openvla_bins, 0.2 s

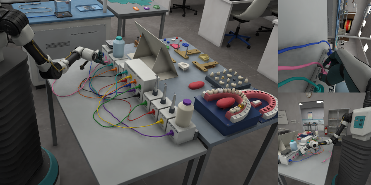R -258 -217 1988, 62 35 70, -48 -54 69, 12, tips 15 28 124, 15 66 125, 7 43 74, -10 40 66, -22 39 60. Base. Camera 1022, 9 -82 -57

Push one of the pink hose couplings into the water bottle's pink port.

128 128 128 128 129 128 31 128 128 128 128 128 128 128 128 128 128 128 128 128 128 128 128 128 128
